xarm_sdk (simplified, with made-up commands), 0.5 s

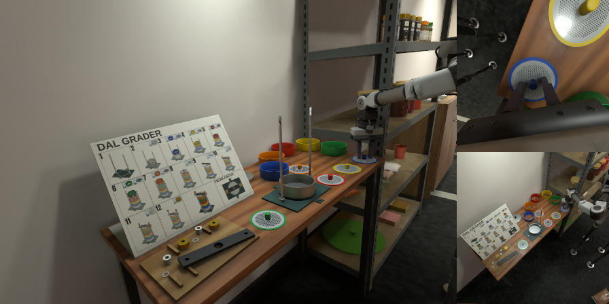R 470 198 18, -1 1 -100, 76 65 0, 34. Base. Camera 74 1286 407, 73 -62 -30, -67 -74 -9
arm.set_servo_cartesian([470.1, 197.6, 18.2, 180.0, -0.5, 130.5])
arm.set_gripper_position(265)
base.move(0.0, 0.0, 0.0)

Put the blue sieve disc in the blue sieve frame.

arm.set_servo_cartesian([470.1, 197.4, 18.4, 180.0, -0.5, 130.0])
arm.set_gripper_position(2)
